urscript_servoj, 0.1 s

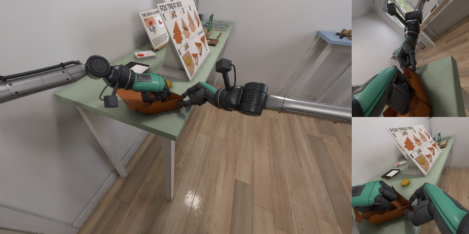R joints 106 63 -99 120 -138 29 -64, 581 -66 29, 16 79 -59, 98 -19 0, 7, tips 15 32 124, 16 63 124, 6 44 64, -10 42 58, -22 41 53. L joints 103 43 -90 95 115 -37 -46, 591 -1 13, 23 -28 -93, -13 94 -32, 0, tips 21 -44 80, 17 -47 124, 6 -44 74, -10 -40 66, -22 -39 60. Torso joints 132. Base. Camera 212 -8 317, 71 -8 -70, -8 -100 2
servoj([1.8464, 1.0975, -1.7244, 2.1014, -2.4061, 0.5078, -1.1142]) # right
rq_move(236) # right
set_thumb([0.015, 0.032, 0.124]) # right
set_index([0.016, 0.063, 0.124]) # right
set_middle([0.006, 0.044, 0.064]) # right
set_ring([-0.010, 0.042, 0.058]) # right
set_little([-0.022, 0.041, 0.053]) # right
servoj([1.8054, 0.7430, -1.5640, 1.6572, 2.0095, -0.6471, -0.8012]) # left
rq_move(255) # left
set_thumb([0.021, -0.044, 0.080]) # left
set_index([0.017, -0.047, 0.124]) # left
set_middle([0.006, -0.044, 0.074]) # left
set_ring([-0.010, -0.040, 0.066]) # left
set_little([-0.022, -0.039, 0.060]) # left
set_torso([0.132])
set_base([0.000, 0.000, 0.0000])

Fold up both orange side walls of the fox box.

servoj([1.8245, 1.1013, -1.7103, 2.1008, -2.4355, 0.4878, -1.0839]) # right
rq_move(249) # right
set_thumb([0.016, 0.034, 0.123]) # right
set_index([0.016, 0.059, 0.124]) # right
set_middle([0.006, 0.045, 0.065]) # right
set_little([-0.021, 0.040, 0.053]) # right
servoj([1.8036, 0.7424, -1.5658, 1.6554, 2.0090, -0.6481, -0.8026]) # left
set_thumb([0.021, -0.045, 0.080]) # left
set_index([0.017, -0.049, 0.125]) # left
set_middle([0.006, -0.043, 0.075]) # left
set_base([0.000, 0.000, -0.0001])
